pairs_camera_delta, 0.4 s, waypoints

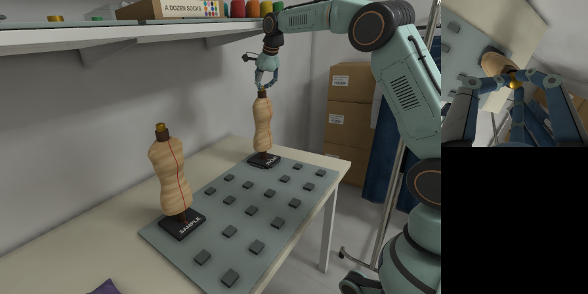R 177 -258 981, -7 67 74, 60 -56 57, 17, tips 0 -15 142, 17 1 143, -9 15 144. Base. Camera 569, -10 -90 -41

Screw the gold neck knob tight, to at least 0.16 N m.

position x=+1 y=+3 z=+3 rotation rx=-0.1 ry=+0.6 rz=-0.2 grip=+4 thumb thumb_x=+0 thumb_y=-2 thumb_z=+0 index index_x=+2 index_y=+1 index_z=+0 middle middle_x=-1 middle_y=+1 middle_z=+0 | base forward=+0 left=+0 turn_left=+0.0
